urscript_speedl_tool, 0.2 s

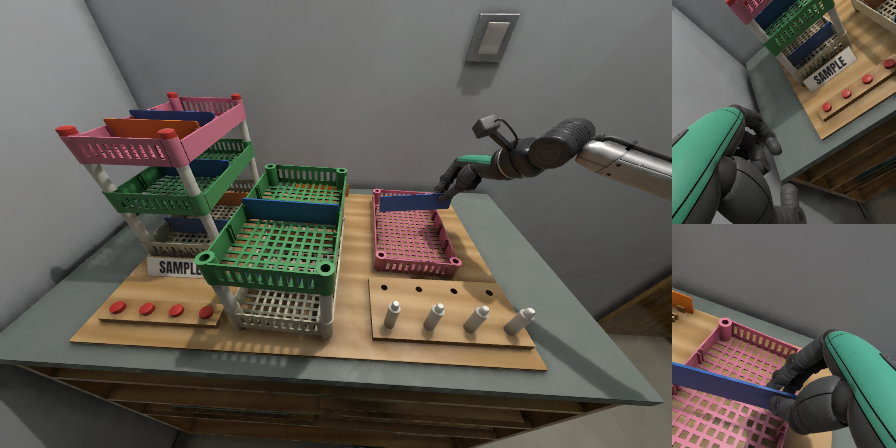R 252 285 444, -36 93 8, 10 -5 99, 0, tips 15 40 124, 25 52 126, 6 54 125, -10 43 56, -22 42 51. L -460 183 32, 0 100 0, -5 0 -100, 19, tips 17 -23 107, 17 -71 107, 7 -44 74, -10 -40 66, -21 -39 60. Base. Camera 1295, 1 65 76, 100 -1 0

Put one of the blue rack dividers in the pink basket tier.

speedl(in_tool([-0.004, -0.001, 0.010, -0.02, 0.00, 0.04]), a=5) # right
rq_move(255) # right
set_thumb([0.000, 0.000, 0.000]) # right
set_index([0.000, 0.000, 0.000]) # right
set_middle([0.000, 0.000, 0.000]) # right
set_ring([0.000, 0.000, 0.000]) # right
set_little([0.000, 0.000, 0.000]) # right
speedl(in_tool([0.000, 0.000, 0.000, 0.00, 0.00, 0.00]), a=5) # left
rq_move(205) # left
set_thumb([0.000, 0.000, 0.000]) # left
set_index([0.000, 0.000, 0.000]) # left
set_middle([0.000, 0.000, 0.000]) # left
set_ring([0.000, 0.000, 0.000]) # left
set_little([0.000, 0.000, 0.000]) # left
set_base([0.000, 0.000, 0.00])
